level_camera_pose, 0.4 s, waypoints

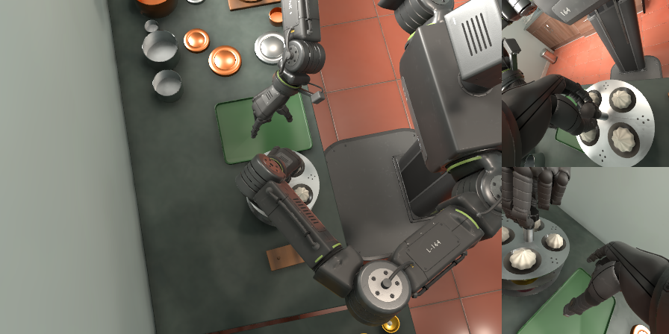R 47 1251 454, 11 97 -24, -90 0 -43, 56, tips 12 -7 104, 12 86 105, 6 36 62, -9 34 55, -18 33 50. L 72 1214 325, -7 99 -9, -62 -12 -78, 24, tips 11 -21 104, 21 -58 106, 6 -58 105, -9 -36 47, -18 -35 43. Base. Camera 1402, 0 96 27, 100 0 0
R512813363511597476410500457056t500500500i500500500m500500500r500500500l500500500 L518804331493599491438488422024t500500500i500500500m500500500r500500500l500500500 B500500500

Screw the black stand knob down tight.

Rr500500499l501500500 L518804331496599489465488407029t502502500i500497500m499498500
